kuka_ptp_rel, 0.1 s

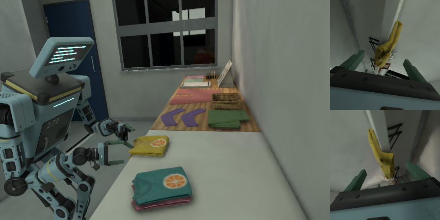R joints 24 9 -23 121 -164 30 -94, 502 -55 10, 84 52 -15, -17 -1 -99, 110. L joints 25 22 -23 124 -165 26 -82, 502 105 11, 85 -51 -14, 17 0 99, 110. Torso joints 357. Base. Camera 975 -956 556, -22 92 -31, 97 21 -7

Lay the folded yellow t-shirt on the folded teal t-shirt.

R: PTP_REL {A1 0.41, A2 -0.82, A3 0.48, A4 -0.71, A5 1.03, A6 0.22, A7 -1.45}
L: PTP_REL {A1 0.57, A2 -0.48, A3 0.12, A4 -0.70, A5 0.80, A6 0.11, A7 -0.90}
